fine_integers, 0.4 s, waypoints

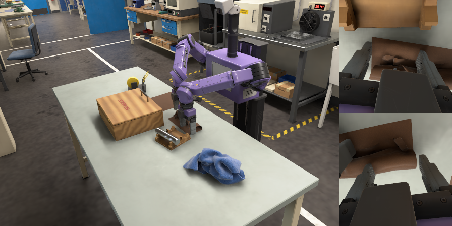R 487 108 925, 0 0 -100, 3 -100 0, 84. L 524 237 893, 0 0 -100, 3 -100 0, 84. Base. Camera 1118 1264 1644, -38 -79 -48, -88 47 -8
48711,10779,92492,-31373,-546,15,8368,52386,23704,89318,31379,477,-16,8369,0,0,0

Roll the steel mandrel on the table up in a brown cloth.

49906,10763,92075,-31505,-574,61,8360,52470,23773,89105,31397,472,-38,8370,8,0,-1
